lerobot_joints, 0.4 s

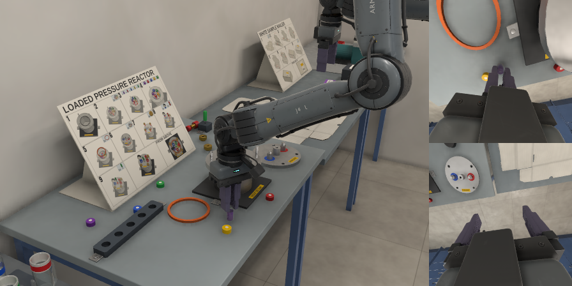R joints -40 12 -7 138 31 -98 -18, 200 -270 1100, 0 0 -100, 0 -100 0, 94. L joints -21 12 -2 88 -24 -64 -3, 264 281 865, 0 0 -100, -52 -85 0, 15. Torso joints 726. Base. Camera -163 1183 1510, 42 -80 -43, -88 -47 1
{"right_j1.pos": -40.1, "right_j2.pos": 11.8, "right_j3.pos": -7.3, "right_j4.pos": 138.3, "right_j5.pos": 31.3, "right_j6.pos": -98.1, "right_j7.pos": -17.8, "right_grip.pos": 100, "left_j1.pos": -20.6, "left_j2.pos": 11.6, "left_j3.pos": -1.7, "left_j4.pos": 87.9, "left_j5.pos": -24.2, "left_j6.pos": -64.3, "left_j7.pos": -3.4, "left_grip.pos": 16, "t1.pos": 725.7, "forward.pos": 0.0, "left.pos": 0.0, "turn_left.pos": 0.0}

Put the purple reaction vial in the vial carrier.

{"right_j1.pos": -40.0, "right_j2.pos": 11.8, "right_j3.pos": -7.2, "right_j4.pos": 138.3, "right_j5.pos": 31.3, "right_j6.pos": -98.2, "right_j7.pos": -17.9, "right_grip.pos": 100, "left_j1.pos": -21.9, "left_j2.pos": 10.3, "left_j3.pos": -0.1, "left_j4.pos": 95.3, "left_j5.pos": -29.4, "left_j6.pos": -70.4, "left_j7.pos": -3.8, "left_grip.pos": 10, "t1.pos": 725.8, "forward.pos": 0.0, "left.pos": 0.0, "turn_left.pos": 0.0}
